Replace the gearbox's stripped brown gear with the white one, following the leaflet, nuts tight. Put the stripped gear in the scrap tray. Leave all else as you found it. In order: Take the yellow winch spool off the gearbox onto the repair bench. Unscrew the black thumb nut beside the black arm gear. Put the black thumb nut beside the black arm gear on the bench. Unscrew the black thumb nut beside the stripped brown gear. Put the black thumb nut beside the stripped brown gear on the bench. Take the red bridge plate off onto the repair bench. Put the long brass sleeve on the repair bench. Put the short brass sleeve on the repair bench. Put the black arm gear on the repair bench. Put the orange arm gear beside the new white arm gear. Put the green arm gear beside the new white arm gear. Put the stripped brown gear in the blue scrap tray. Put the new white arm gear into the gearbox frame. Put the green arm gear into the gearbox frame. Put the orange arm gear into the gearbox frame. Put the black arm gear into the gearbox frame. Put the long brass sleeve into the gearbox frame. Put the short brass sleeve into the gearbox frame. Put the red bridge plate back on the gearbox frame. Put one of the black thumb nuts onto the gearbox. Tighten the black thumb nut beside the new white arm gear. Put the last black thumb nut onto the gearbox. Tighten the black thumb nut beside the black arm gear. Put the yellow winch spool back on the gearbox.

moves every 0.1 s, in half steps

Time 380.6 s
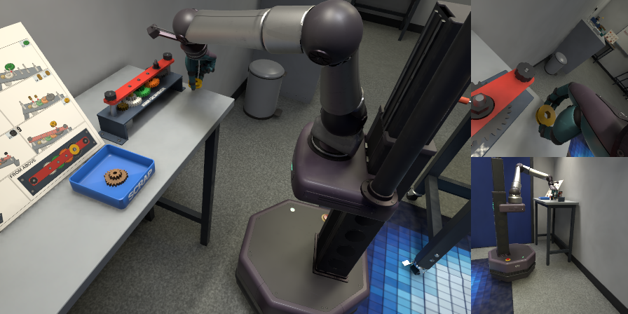C543 R483622461500600500515500599033t515522624i524571625m507569625r490540558l479541553e551546378

R504446489500450502500r500501499l500501498
R506446489500450502500t501512498m499495499r500501499
R506446489500450502500i500493499
R506446489502450500500r500501499e545468540
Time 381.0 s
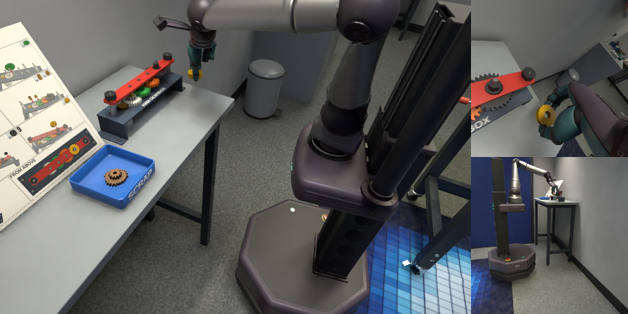C543 R483613459500600500487500599033t515522624i524571625m506569625r490541557l478542551e564537384

R505446487502450500500t501512498m500494498r500501499e544470544
R505446487502452500500i499493498e543472548
R503450487500452500500t501513498r499501499e540474555
R501456487500452500500e532478557
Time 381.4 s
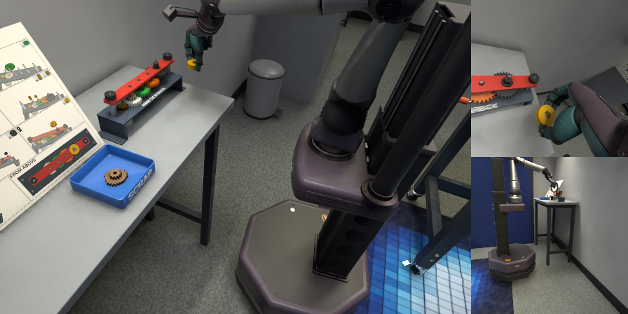C543 R483604458501600500460500591033t515522624i524570625m506569625r490542556l478542551e577531392

R497460486500450500500e524482556
R491462486500450500500e511486553
R478462484500450500500e498488558
R465466489498452502500e481490563
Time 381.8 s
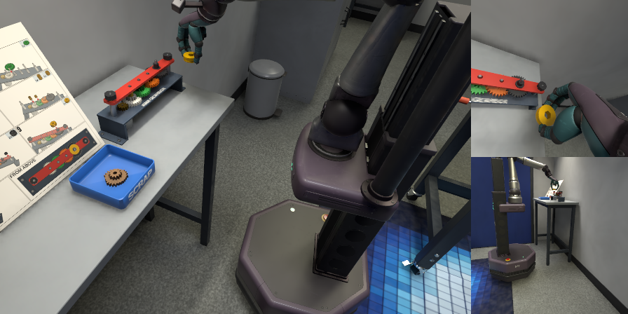C543 R479599456501600500435501576033t515522624i524570625m506569625r490543556l478542551e583528403

R448476486498450502500
R438482488499450504500
R432494488500450502500
R430502490500452502500
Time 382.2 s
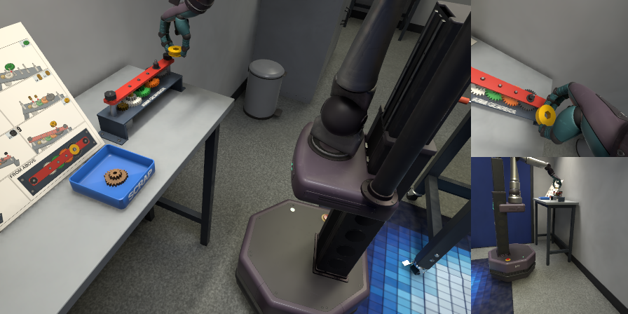C543 R468595454501600500416500555033t515522624i524570625m506569625r490543556l478542551e578527409

R437506493500454502500
R448512495500464502500
R460520494500478502500
R472520494
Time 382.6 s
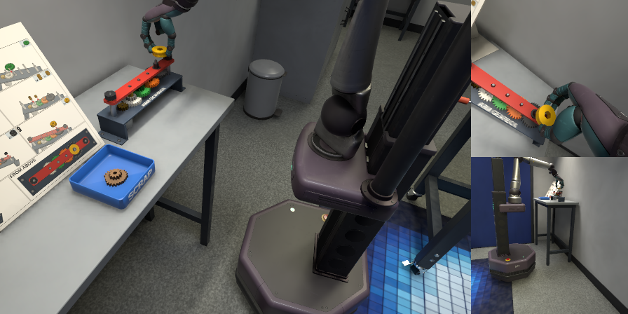C543 R458597453500600501406500535033t515522624i524570625m506569625r490543556l478542551e568529409

R487514495
hold
hold
hold
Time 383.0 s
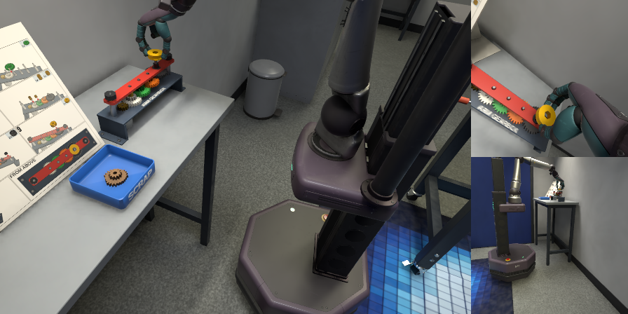C543 R456599453500600501406500534033t515522624i524570625m506569625r490543556l478542551e566529408

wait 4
R505498497
hold
hold
hold
R504500499498498500500
R504502499
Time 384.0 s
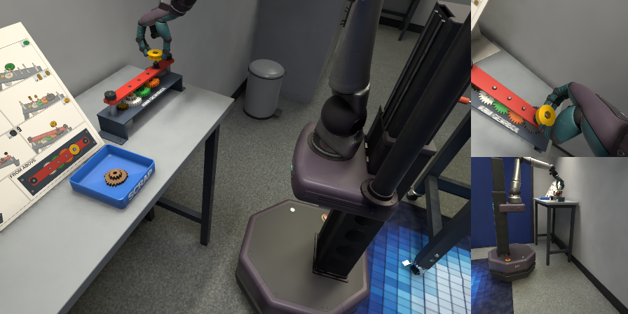C543 R456599453500600500406500534033t515522624i524570625m506569625r490543556l478542551e566529408

R504510499498500502500
R504516499501500504500
R510520498501500514500
R516518499501500526500
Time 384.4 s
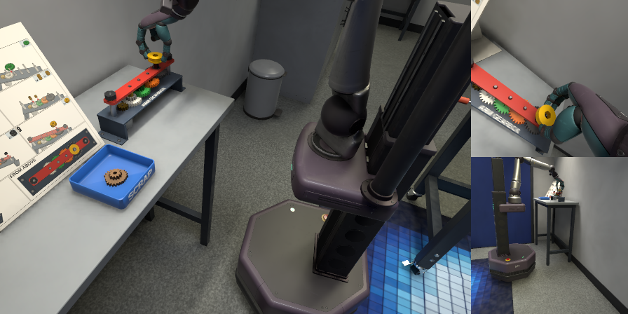C543 R456601452497600500406498533033t515522624i524570625m506569625r490543556l478542551e567529409

R518514498502500530500
R516510497503500526500
R507508496
R500504498501500506500
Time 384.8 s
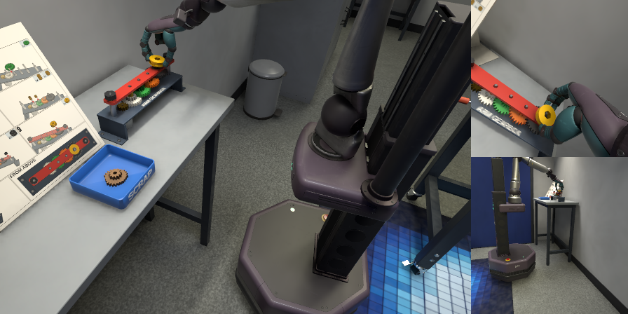C543 R457603452483599501407484533033t515522624i524570625m506569625r490543556l478542551e573527412

R494502499501496494500i498492498
R492502500500490482500
R492502500499486474500
R494500499498490472500
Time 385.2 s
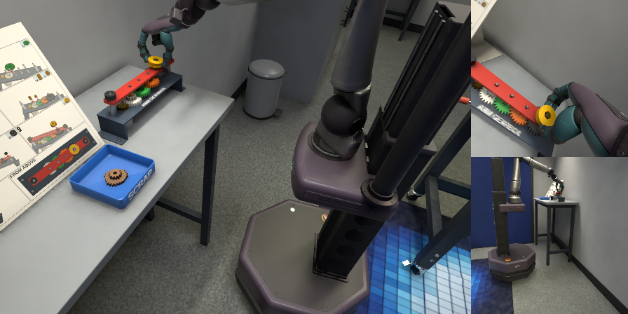C543 R456604453490600501405491529033t515521625i523570625m506568625r490543556l478542551e569528411

R498500498498506480500
R500500500500524490500
R504498499499528496500
R504498499500522500500
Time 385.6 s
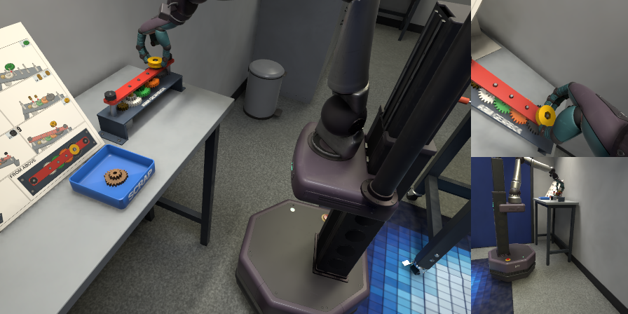C543 R455604453499600500407500536033t515521625i523570625m506568625r490543556l478542551e564530408

R506500499500504502500
R508500498500490502500
R506500499500486500500
hold
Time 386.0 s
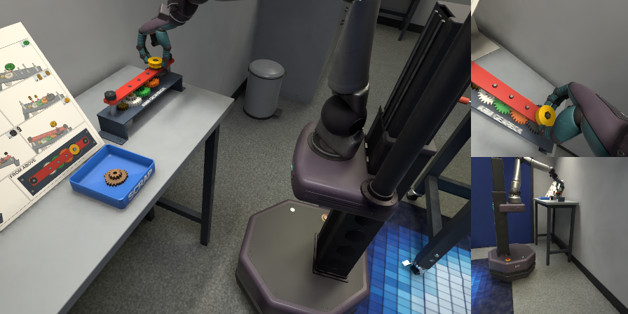C543 R456604453499600499406499535033t515521625i523570625m506568625r490543556l478542551e565530408

hold
hold
hold
R506508499t501515497i499493499m501496499
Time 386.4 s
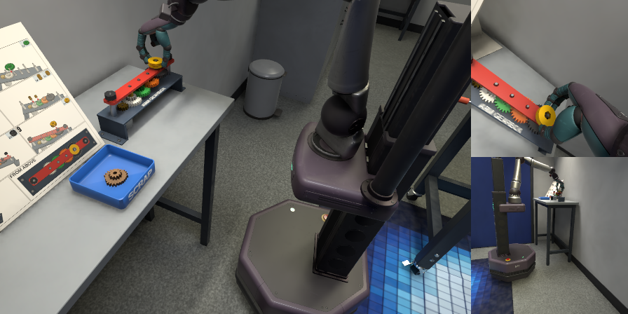C543 R456604453499600499406500533033t515521625i523570625m506568625r490543556l478542551e565530409

R506516499
R506516499
R504510499
hold
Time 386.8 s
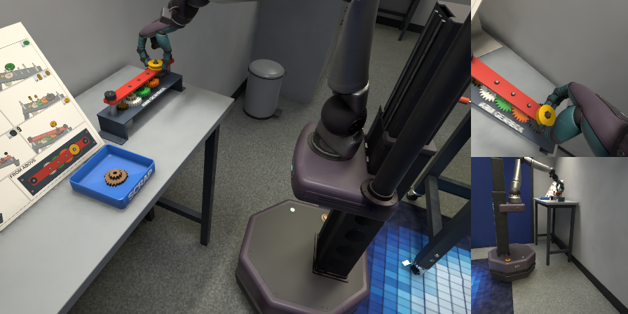C543 R456606452499600499406499533033t515522624i523570625m507569625r490543556l478542551e564530409

hold
Rt501507499i500496499m500497499
Rt500501500i500501500m500499500
Rt500498500i500502500m500502500
Rt500496500i500504500m500505500
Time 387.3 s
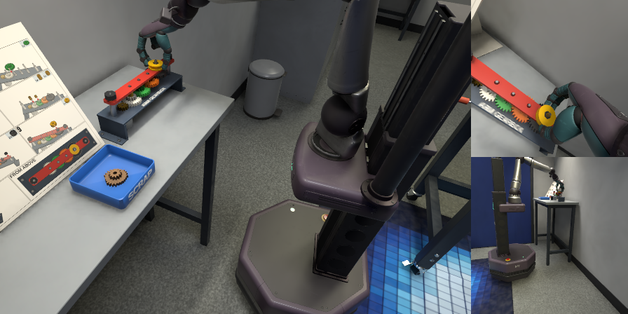C543 R456606453499600499406500533035t515520625i523572625m507569625r490543556l478542551e564530409

Rt500490500i500511500m500513500r500499502l500499501
Rt500490500m500512500r500498506l501498505
Rt500495500i500506500m500507500r500499504l500499503
Rr500499503l501498505
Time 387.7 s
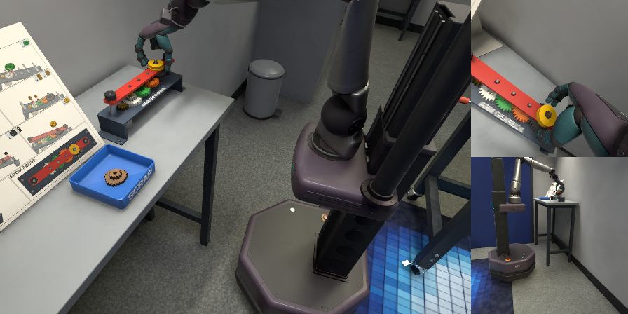C543 R456607452499600499406500533056t515511625i523582625m507582625r490541560l478540555e564530409

Rr500499505l500499504
hold
Rr500500504
Rl501500501
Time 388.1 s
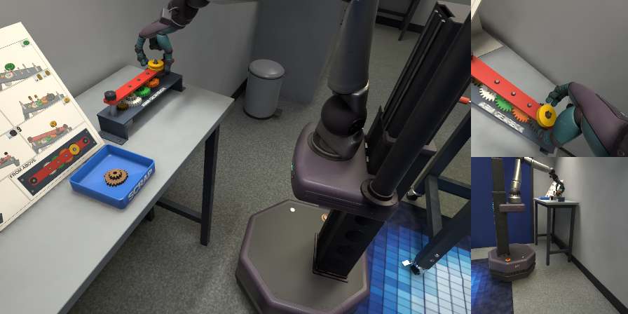C543 R456607452499600499406500533055t515512625i523581625m507582625r490540565l478539559e564530409

Rl501500501
hold
R504484499
R504460499e476510491
R506434501e482506492
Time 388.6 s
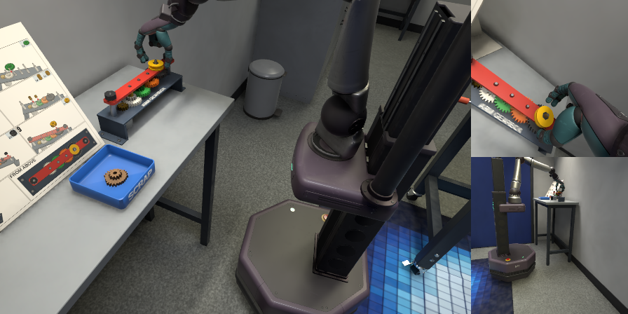C543 R456603453499600499406500534055t515512625i523581625m507582625r490540566l479539559e565530409

R512418500e489504494
R524410499
R544406497
R567410496
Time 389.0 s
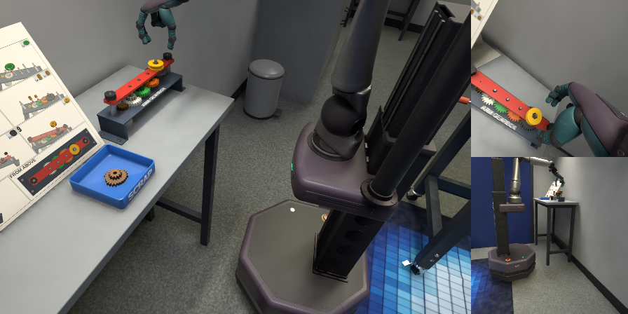C543 R460589452499600499406499533055t515512625i523581625m507582625r490540566l479539559e571528410

R585416497
R589428496
R583442497
R565460497
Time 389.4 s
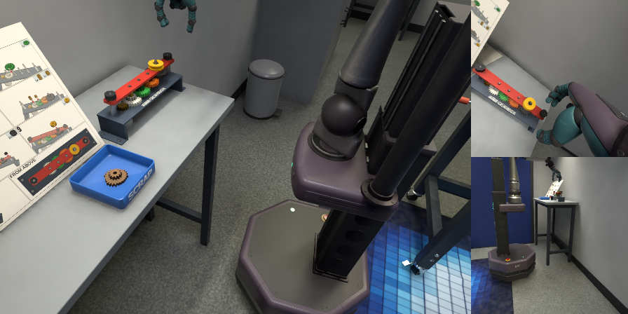C543 R472577452499600500406499533055t515512625i523581625m507582625r490540566l479539559e588526419

R542478497
hold
hold
hold
